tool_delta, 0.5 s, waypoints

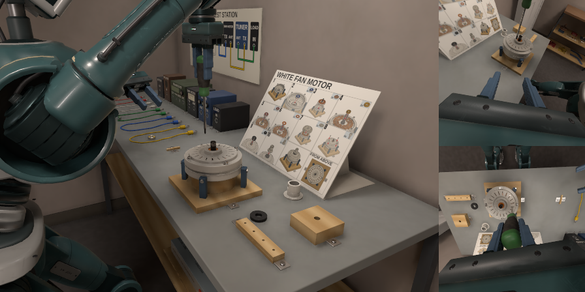R -41 132 842, 0 100 -1, -63 1 77, 29. L -207 242 978, 65 55 -52, -62 -1 -78, 48. Base. Camera 436, 0 36 93, 100 0 0

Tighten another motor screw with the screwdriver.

R504460486499500366473 L500500500 B500500500
